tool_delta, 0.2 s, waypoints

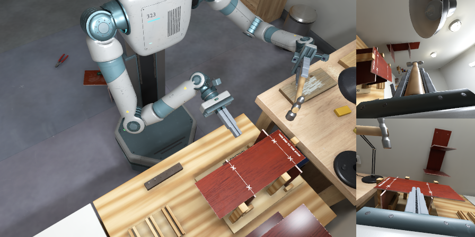R 255 943 518, 54 19 -82, -84 -1 -55, 3. L 490 812 683, -36 -23 -90, 12 -97 20, 32. Base. Camera 1987, 3 85 52, 100 -3 0

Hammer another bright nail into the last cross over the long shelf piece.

R506436529500500498502 L500502501497501500489 B500500500
